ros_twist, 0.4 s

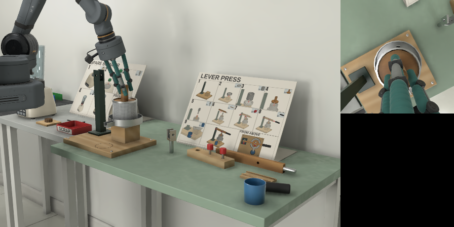R 466 -57 216, 33 -1 -94, 44 -88 16, 32. Base. Camera -318 -1480 484, 56 80 -22, 82 -57 0

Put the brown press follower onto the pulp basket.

twist: {linear: {x: 0.000, y: -0.002, z: -0.026}, angular: {x: 0.00, y: 0.00, z: 0.00}}
gripper: {position: 0.023}
cmd_vel: {linear: {x: 0.000, y: 0.000}, angular: {z: 0.000}}
